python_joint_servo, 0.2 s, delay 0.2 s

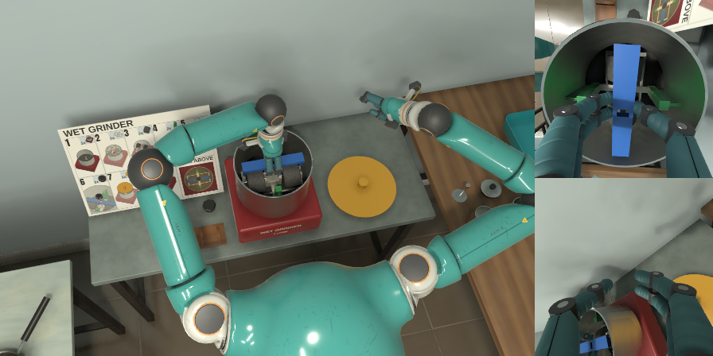R joints 120 107 -66 124 -88 56 -2, 547 -268 351, 71 28 -64, -29 -72 -63, 30, tips 0 -24 145, 12 23 146, -12 23 147. L joints 146 48 -92 94 -60 85 74, 475 14 258, -1 -1 -100, 100 2 -1, 22, tips 0 19 144, 12 -20 146, -12 -20 146. Torso joints 356. Base. Camera -155 161 1402, 45 -10 -89, -19 -98 1
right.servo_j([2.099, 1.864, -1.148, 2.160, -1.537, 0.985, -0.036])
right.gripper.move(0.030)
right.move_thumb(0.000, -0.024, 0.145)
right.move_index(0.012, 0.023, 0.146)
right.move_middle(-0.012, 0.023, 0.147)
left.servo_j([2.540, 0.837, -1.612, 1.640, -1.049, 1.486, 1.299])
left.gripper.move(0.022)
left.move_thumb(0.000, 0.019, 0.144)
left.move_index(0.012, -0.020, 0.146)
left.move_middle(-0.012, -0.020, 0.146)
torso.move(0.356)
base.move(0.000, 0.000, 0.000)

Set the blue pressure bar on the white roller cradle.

right.move_index(0.012, 0.022, 0.146)
left.servo_j([2.511, 0.837, -1.624, 1.670, -1.078, 1.449, 1.313])
left.gripper.move(0.007)
left.move_thumb(0.000, -0.006, 0.132)
left.move_index(0.012, 0.002, 0.137)
left.move_middle(-0.012, 0.002, 0.137)
